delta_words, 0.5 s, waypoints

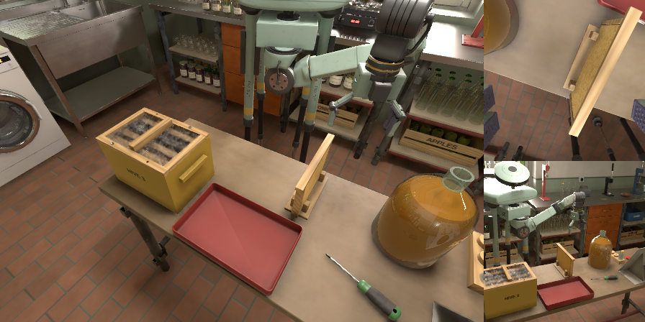R 278 370 483, 0 100 0, -98 0 20, 120. Base. Camera 686, -1 71 71, 100 1 0

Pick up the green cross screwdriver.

R right 0 B541455542
